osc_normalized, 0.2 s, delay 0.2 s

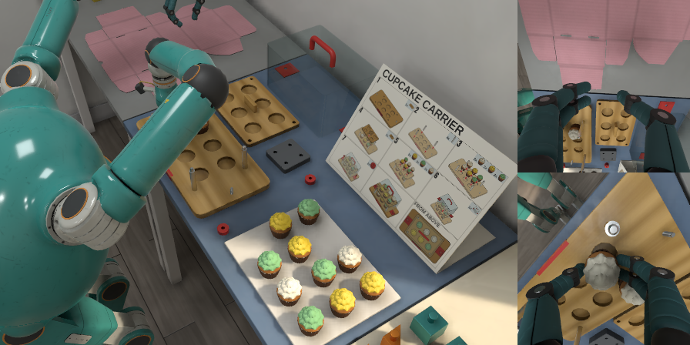R 386 125 70, -1 1 -100, 65 76 0, 41, tips 0 -33 145, 12 25 146, -12 25 146. L 577 400 201, -1 0 -100, 100 0 -1, 37, tips 0 28 146, 12 -26 147, -12 -26 147. Base. Camera 27 -941 1044, 35 59 -73, 86 -52 -1

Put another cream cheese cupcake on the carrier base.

[-0.002, 0.000, -0.004, 0.000, 0.000, 0.000, 0.59, 0.000, 0.000, 0.000, 0.000, 0.000, 0.000, 0.000, 0.000, 0.000, 0.000, 0.000, 0.000, 0.000, 0.000, 0.000, 0.42, 0.000, 0.000, 0.000, 0.000, 0.000, 0.000, 0.000, 0.000, 0.000, 0.000, 0.000, 0.000]
